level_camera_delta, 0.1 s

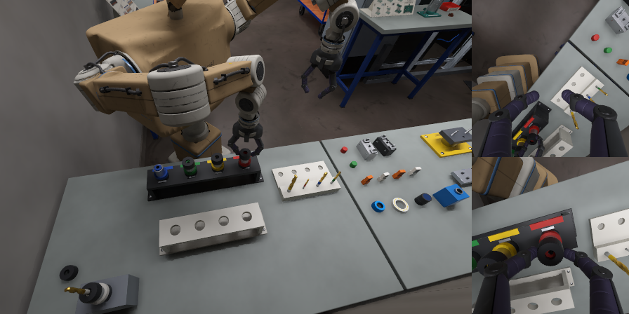R 45 582 447, -1 100 0, 99 1 -11, 35, tips 0 -26 146, 0 25 146. L 280 447 612, 0 100 0, 79 0 -61, 33, tips 0 25 146, 0 -25 147. Base. Camera 738, 2 81 59, 100 -2 0

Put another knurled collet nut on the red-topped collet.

R499501500500501500485t500511497i500484496 L500500500500500500501t500501500i500499500 B500500500
